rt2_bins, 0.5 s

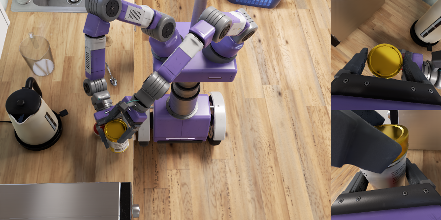R 513 -330 103, 87 39 -29, 41 -91 0, 80. L 506 -334 184, 34 -61 -71, -88 -48 0, 84. Camera 1030 -242 1268, -48 7 -87, 4 100 6

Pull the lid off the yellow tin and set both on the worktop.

0 128 128 124 128 128 128 65 128 128 139 128 128 128 55
